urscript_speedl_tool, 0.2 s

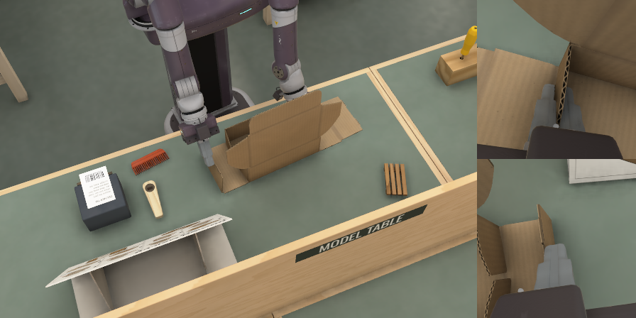R -137 1300 806, 22 80 -56, -90 -6 -44, 0. L 155 1355 917, 32 79 -53, -85 0 -52, 7. Base. Camera 1380, -4 85 53, 100 4 0

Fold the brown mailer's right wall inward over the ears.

speedl(in_tool([-0.147, -0.040, -0.002, 0.00, 0.00, 0.00]), a=5) # right
rq_move(255) # right
speedl(in_tool([0.000, 0.000, 0.000, 0.00, 0.00, 0.00]), a=5) # left
rq_move(255) # left
set_base([0.000, 0.000, 0.00])
